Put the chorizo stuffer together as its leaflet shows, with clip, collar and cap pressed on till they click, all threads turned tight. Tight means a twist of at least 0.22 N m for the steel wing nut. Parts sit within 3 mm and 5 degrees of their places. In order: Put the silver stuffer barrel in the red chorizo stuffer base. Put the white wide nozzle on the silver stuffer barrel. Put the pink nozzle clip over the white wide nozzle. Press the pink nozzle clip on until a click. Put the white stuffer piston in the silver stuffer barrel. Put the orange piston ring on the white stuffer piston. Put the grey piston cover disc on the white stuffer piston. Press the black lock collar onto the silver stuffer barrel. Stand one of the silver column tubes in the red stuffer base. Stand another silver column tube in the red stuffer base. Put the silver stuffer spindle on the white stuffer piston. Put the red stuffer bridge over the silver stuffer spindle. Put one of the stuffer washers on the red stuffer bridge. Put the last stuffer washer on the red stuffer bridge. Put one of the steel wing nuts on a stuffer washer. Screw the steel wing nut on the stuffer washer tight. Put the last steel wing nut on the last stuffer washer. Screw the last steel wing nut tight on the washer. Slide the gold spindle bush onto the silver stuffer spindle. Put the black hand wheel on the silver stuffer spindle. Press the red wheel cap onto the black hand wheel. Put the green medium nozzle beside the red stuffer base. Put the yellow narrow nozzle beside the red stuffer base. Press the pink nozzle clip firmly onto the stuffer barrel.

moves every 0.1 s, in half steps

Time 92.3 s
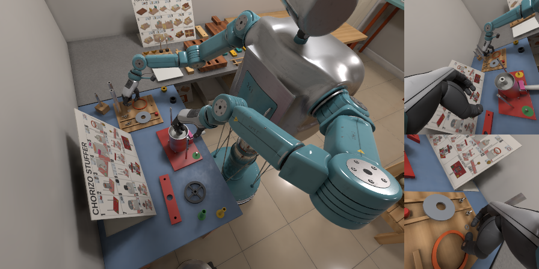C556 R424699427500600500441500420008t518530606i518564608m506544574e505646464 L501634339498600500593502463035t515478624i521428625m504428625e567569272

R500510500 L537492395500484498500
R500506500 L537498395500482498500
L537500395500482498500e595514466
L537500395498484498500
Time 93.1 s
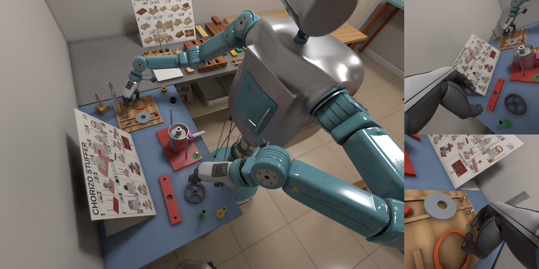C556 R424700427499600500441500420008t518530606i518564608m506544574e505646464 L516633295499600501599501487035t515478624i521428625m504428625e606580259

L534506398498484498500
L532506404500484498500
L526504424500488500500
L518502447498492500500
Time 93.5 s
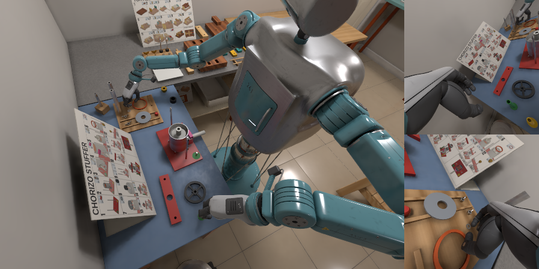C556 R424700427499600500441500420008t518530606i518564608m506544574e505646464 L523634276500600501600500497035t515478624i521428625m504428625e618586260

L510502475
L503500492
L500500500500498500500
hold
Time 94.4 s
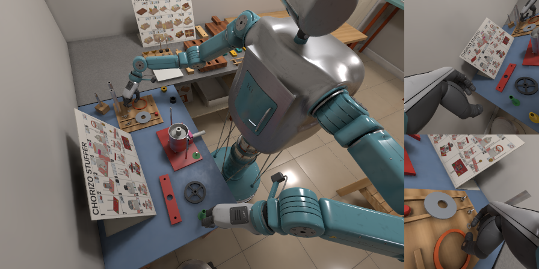C556 R424701427499600500441500420008t518530606i518564608m506544574e505646464 L524634272500600500600500499035t515478624i521428625m504428625e620587260

R500512500
R500512500
R500510500500500498500
R500510500
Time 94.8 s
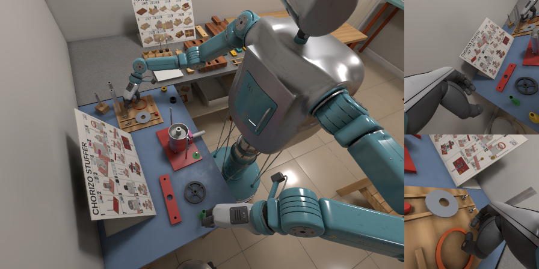C556 R424703427500600500441500420008t518530606i518564608m506544574e505646463 L524634272500600500600500499035t515478624i521428625m504428625e620587260

R500510500
R500512500
R500510500
R500510500
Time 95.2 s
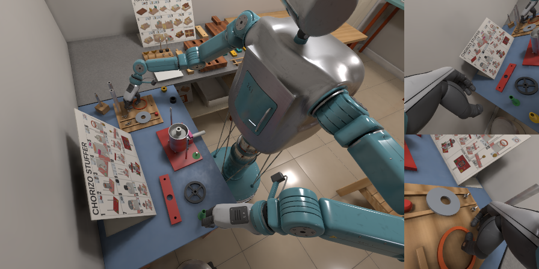C556 R424706427500600500441500420008t518530606i518564608m506544574e505646462 L524634272500600500600500499035t515478624i521428625m504428625e620587260

R500510500
R500512500
R500510498
R500510498
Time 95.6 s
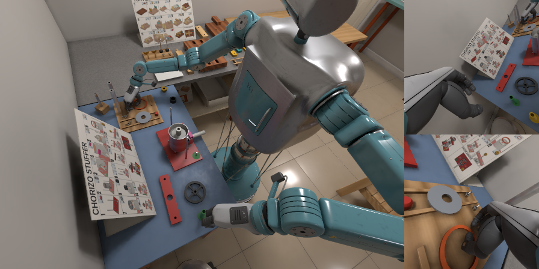C556 R424708427500600500441500420008t518530606i518564608m506544574e504647461 L524634272500600500600500499035t515478624i521428625m504428625e620587260

R500508500
R500506500
R500506500
R500506500
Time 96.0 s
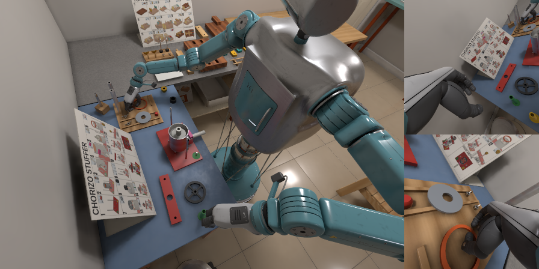C556 R424709427500600500441500420008t518530606i518563607m506544574e504647461 L524634272500600500600500499035t515478624i521428625m504428625e620587260

R500500500
hold
Ri499500500
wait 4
R500500502t500505500i500495500
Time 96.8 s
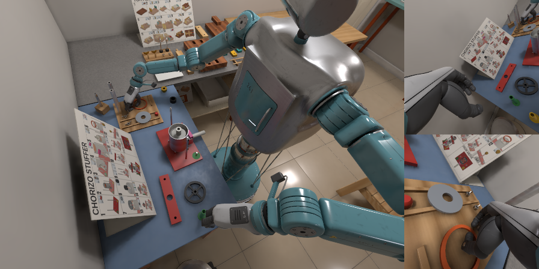C556 R424709427500600500441500420008t518531606i518563608m506544574e504647461 L524634272500600500600500499035t515478624i521428625m504428625e620587260

hold
Ri501495500
Ri501495500
Rt500501500i501495500
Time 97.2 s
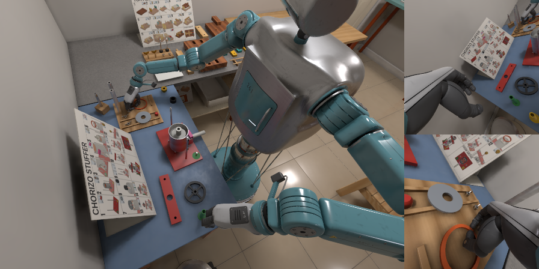C556 R424709427500600500441500420000t518535606i519557608m506544574e504647461 L524634272500600500600500499035t515478624i521428625m504428625e620587260

Rt500502500i500495500
Rt500502500i500495500
Rt500499500i500499500
Rt500501498i500498498m500500499
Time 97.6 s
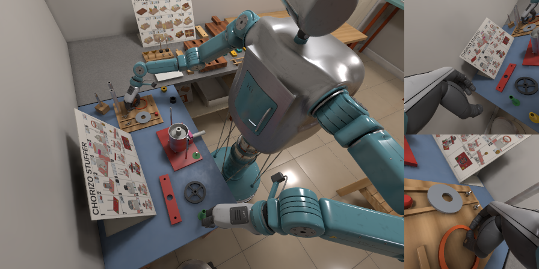C556 R424709427500600500441500420000t517536607i519554608m506544574e504647461 L524634272500600500600500499035t515478624i521428625m504428625e620587260

Rt501503497i501497497m500500497
Rt501505497i501496497
Rm500500497
R500498500t500505498i501495498m500500497
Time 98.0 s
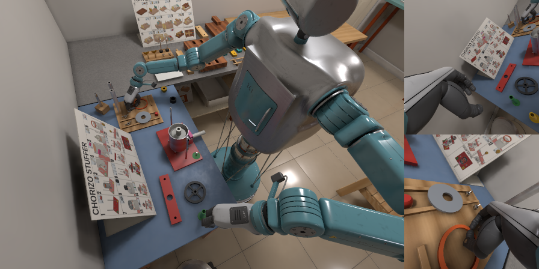C556 R424709427500600500441500420000t518536606i519553607m507544571e504647461 L524634272500600500600500499035t515478624i521428625m504428625e620587260

R500494500i500496498m500500497
R500488500t500503499i500498499m500500497
R500484500t500502499m500500497
R500472500
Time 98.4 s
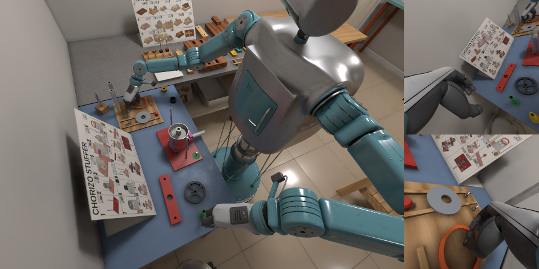C556 R424706427500600500441500420000t518536606i519553608m507544567e505647462 L524634272500600500600500499035t515478624i521428625m504428625e620587260

R500458500
R500436500
R500414500
R500396498
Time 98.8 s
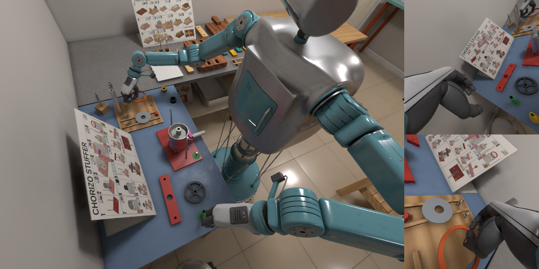C556 R424691427500600500441500420000t518536606i519553608m507544566e505645466 L524634272500600500600500499035t515478624i521428625m504428625e620587260

R500390494
R502394476498500500500t500503499i501497498
R506406452496498502500t500504499i501496498m500501498
R510430427494498504500
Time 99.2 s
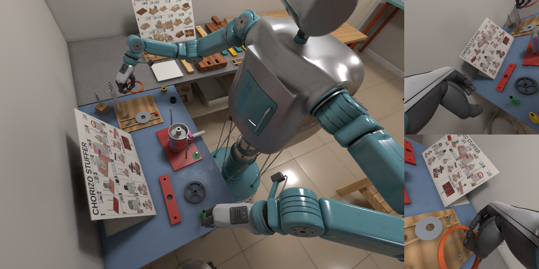C556 R425670420499600498441498419000t518536606i519553608m507545565e502641468 L524634272500600500600500499035t515478624i521428625m504428625e620587260

R512458407494498504500t500504498m500501498
R515480393492498503500t501505498i501495497m500500498
R515490389492498505500
R523494391492498505500
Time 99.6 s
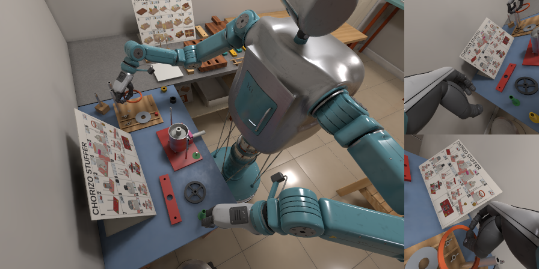C556 R428666398496600493442492419000t518536606i520553608m507545563e500643458 L524634272500600500600500499035t515478624i521428625m504428625e620587260

R533496394492496505500
R548494400489496507500t500503499i500496498
R564494409489498507500t500502499i500497498m500500502
R580496424489498507500m500500503
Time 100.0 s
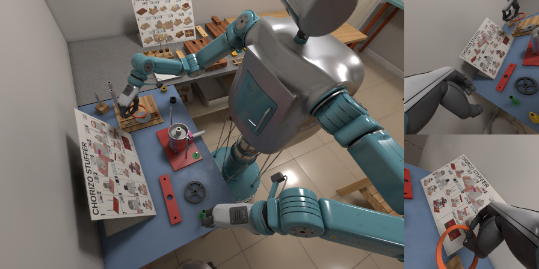C556 R439664377491599486444484419000t518536606i519553608m507545564e503648449 L524634272500600500600500499035t515478624i521428625m504428625e620587260

R591496439489496507500t500503498e549542486
R602496456492496505500t500504498i501496498m500500501
R609496471492498505500m500500499
R612496479492498505500t500505498i501495498m500500498
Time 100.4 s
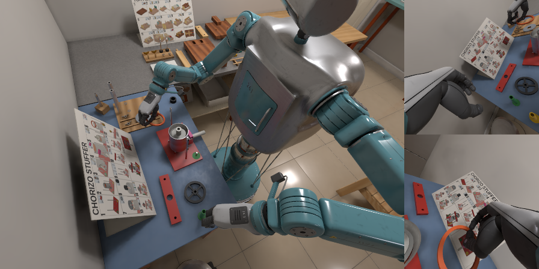C556 R460663369487597480447476419000t518536606i520553608m507545565e514656449 L524634272500600500600500499035t515478624i521428625m504428625e620587260

R612496481492496503500t500506497i500495497
R602496482494496504500i500494496
R589498485494498504500m500500499
R565502491
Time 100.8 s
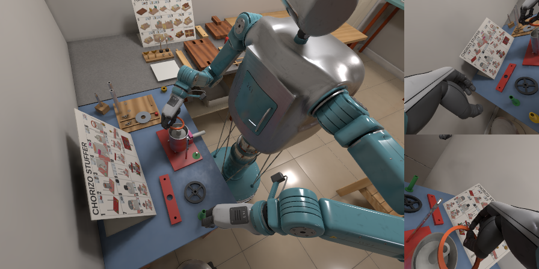C556 R481663365484595475449470420000t517536606i519553608m507545563e527663451 L524634272500600500600500499035t515478624i521428625m504428625e620587260

R541508495498498500500
R518512495498498500500
R506512498t500505498i501495497
R500508500t501503499i501497498m500500501
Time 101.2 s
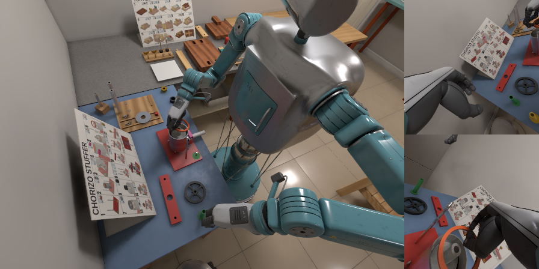C556 R484665364484595473449469420000t517536606i519553608m507545563e531664452 L524634272500600500600500499035t515478624i521428625m504428625e620587260

Rm500500502
Rt500503499m500500503
R500500500
hold
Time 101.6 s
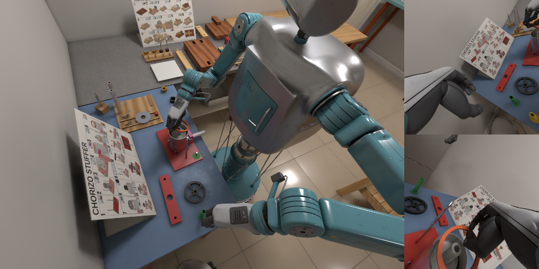C556 R484665364484595473449469419000t518536607i519553608m507545566e531664452 L524634272500600500600500499035t515478624i521428625m504428625e620587260

R500500500
R496502500492498497500
R492506499484498495500
R494510502486498497500
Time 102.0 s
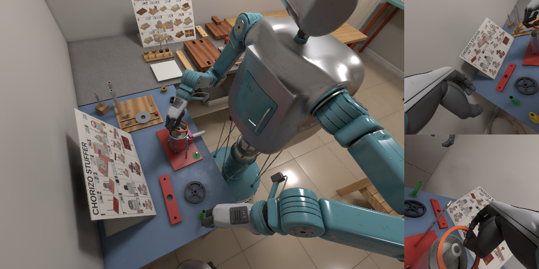C556 R483666364486593467450465421000t518536607i519553608m507545566e532664454 L524634272500600500600500499035t515478624i521428625m504428625e620587260

R498512500
R498510500
R500510500
R500508500
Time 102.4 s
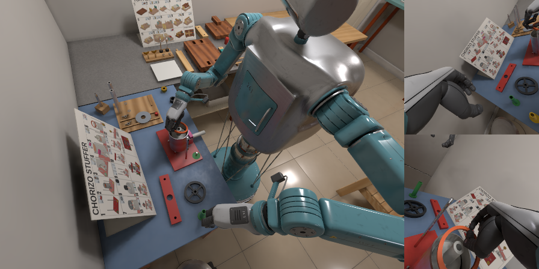C556 R483668364486593466450464421000t518536607i519553608m507545566e534664455 L524634272500600500600500499035t515478624i521428625m504428625e620587260

R500508500
R500506500
R500504500
R500504500
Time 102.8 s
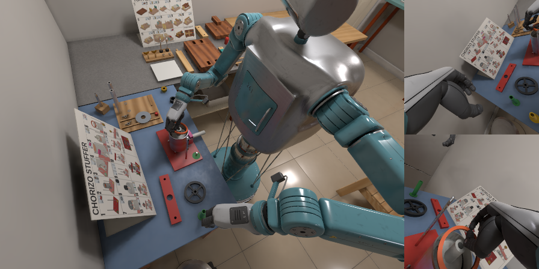C556 R483669364486593466450464421000t518536607i519553608m507545566e534664456 L524634272500600500600500499035t515478624i521428625m504428625e620587260

R500506500
R500508500
R500508500
R500506500
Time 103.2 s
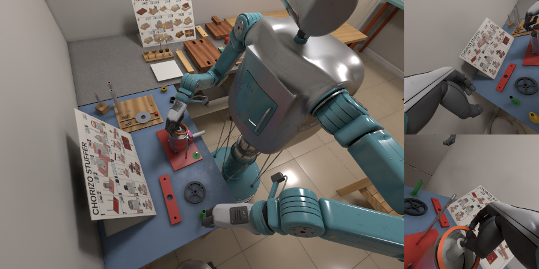C556 R483671364486593466450464421000t518536607i519553608m507545566e535664456 L524634272500600500600500499035t515478624i521428625m504428625e620587260

hold
hold
hold
Rt500502499i500498499
R500498500t501500500i500499500
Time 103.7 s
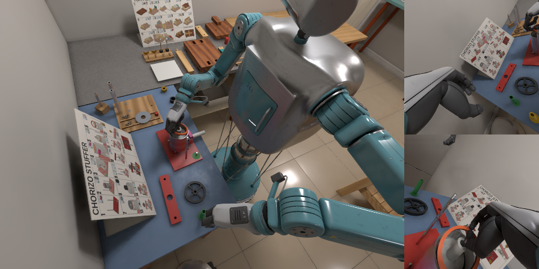C556 R483671364486593466450464421000t518536607i519553608m507545566e535664456 L524634272500600500600500499035t515478624i521428625m504428625e620587260

Rt500499500i500501500
R500496500t500498500i500502500
R500496500t499494500i499508500m500499503
R500492500t500496500i499508500m500499505
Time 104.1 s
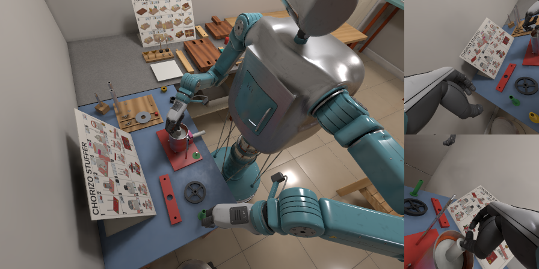C556 R483670364486593466450464421004t517532607i519558608m507544568e535664456 L524634272500600500600500499035t515478624i521428625m504428625e620587260

R500482500t500498500m500500506
R498472502m500500505
R496464506502498498500t500501500
R491464509502496498500
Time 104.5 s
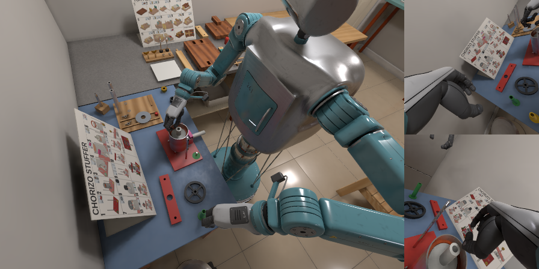C556 R483664365487593466450465421006t518532607i518562608m507544573e532664455 L524634272500600500600500499035t515478624i521428625m504428625e620587260

R491476507
hold
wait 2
Rt500499501i499501502m499500501
Rt501493508i498510511m499501512
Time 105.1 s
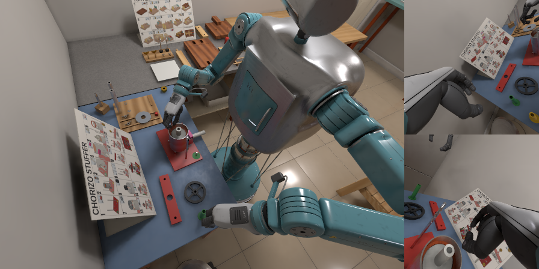C556 R482662366488593466451465420006t518532607i518562609m506544574e529663455 L524634272500600500600500499035t515478624i521428625m504428625e620587260

Rt500479517i499526517m498512533
Rt500464515i500536512m498541546
Rt498467508i503530504m498554537
Rt498478500i504514499m500544516
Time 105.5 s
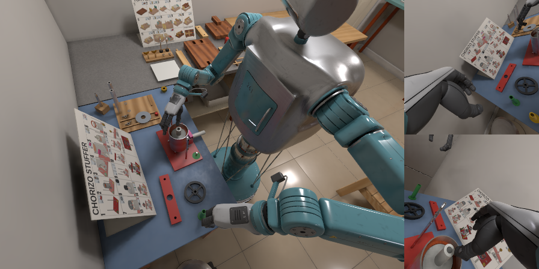C556 R482662366488593466451465420076t517498625i517599625m504579623e529663455 L524634272500600500600500499035t515478624i521428625m504428625e620587260

Rt498490498i504506499m500527502
hold
hold
hold
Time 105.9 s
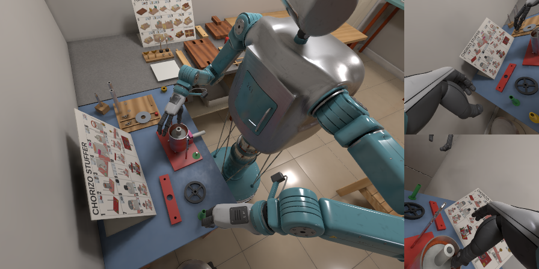C556 R482662366488593466451465420096t515488623i521606624m504606625e529663455 L524634272500600500600500499035t515478624i521428625m504428625e620587260

Rt500499500
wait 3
R473510506508488501500t500503501i500496501m500496500e470488504
R445522510514474499500t500504501m500498500e437472509
R418532515520462498500t500514504i500490503m500495501e411454509
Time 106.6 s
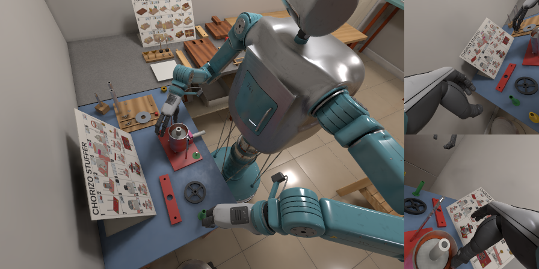C556 R477664367490595470458469414096t515490624i521602625m504603625e523660456 L525634272500600500600500499035t515478624i521428625m504428625e620587260

R404536520524456498500t500503500i500499500m500498500e404444498
R399538528524456498500t500499500
R403538534524456498500
R414540547522460500500
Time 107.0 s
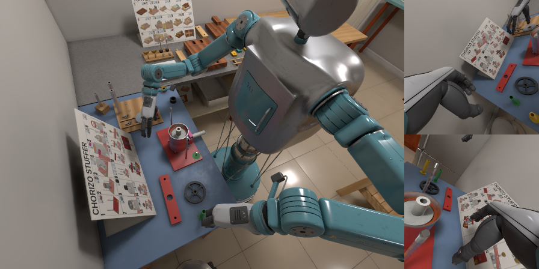C556 R459671372499599484484484403091t515493625i521597627m504601625e504648454 L524634272500600500600500499035t515478624i521428625m504428625e620587260

R425542562518466501500
R441546580514474501500
R457544591512480501500
R470542598508486501500
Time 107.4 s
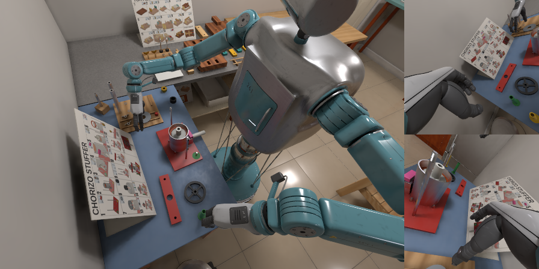C556 R444681389501600497508496400092t515492624i521597627m504601625e496640454 L524634272500600500600500499035t515478624i521428625m504428625e620587260

R478540597506490502500
R485538589506494502500
R488532571504494502500
R492528544
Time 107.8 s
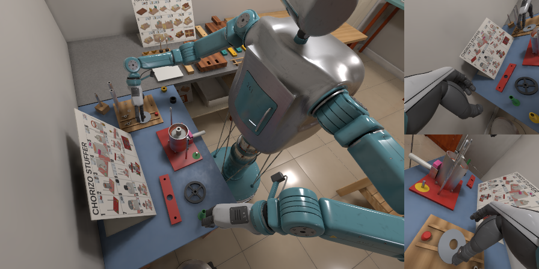C556 R440689407500600500515500401092t515492624i521597627m504601625e497639460 L524634272500600500600500499035t515478624i521428625m504428625e620587260

R496524520
R500518506
R500512500
hold
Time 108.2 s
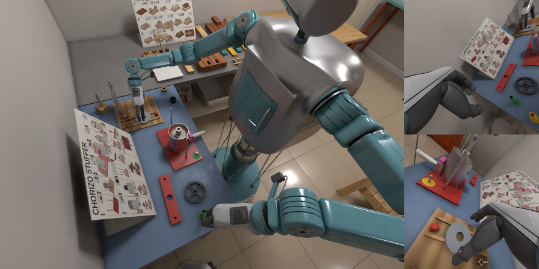C556 R440693410500600500515500401092t515492624i521597627m504601625e497639460 L524634272500600500600500499035t515478624i521428625m504428625e620587260

hold
R500500500
hold
hold
R500524500
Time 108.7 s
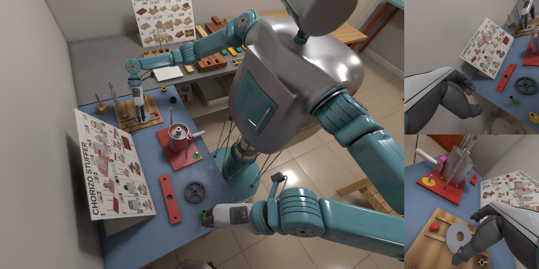C556 R440693410500600500515500401092t515492624i521597627m504601625e497639460 L524634272500600500600500499035t515478624i521428625m504428625e620587260

R500546500
R500548498500500498500
R500536498
R500522498
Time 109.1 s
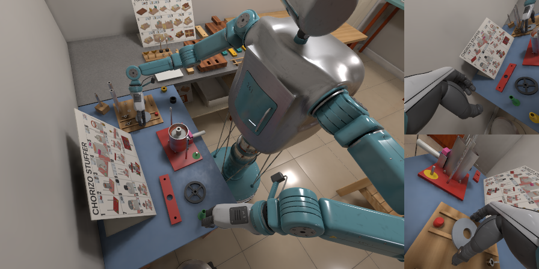C556 R440703409501600500515500401092t515492624i521597627m504601625e497640456 L524634272500600500600500499035t515478624i521428625m504428625e620587260

R500514500
hold
hold
hold
Rt500505500i500502498m500494500
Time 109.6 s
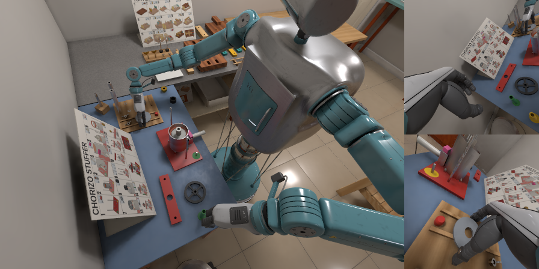C556 R440704409500600500515500401092t515493624i521597627m504601625e497641456 L524634272500600500600500499035t515478624i521428625m504428625e620587260

Rt500511500i500496498m500488500
Rt500511499m500487500
R500502500t500510499i500496498m500489500
Rt500504500i500493499m500495500
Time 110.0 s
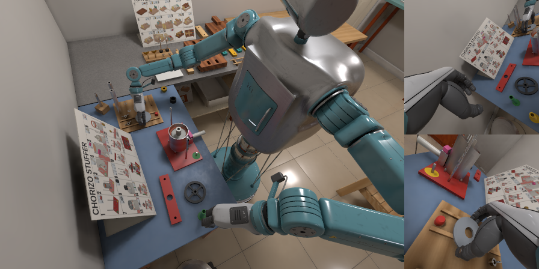C556 R440704409501600500515500401072t516504624i521592625m504589625e497641456 L524634272500600500600500499035t515478624i521428625m504428625e620587260

Rt499500500i500495500m500501500
Rt500508500m500498500
Rt501524499i500489501m500493500
Rt502537495i499480499m500488498
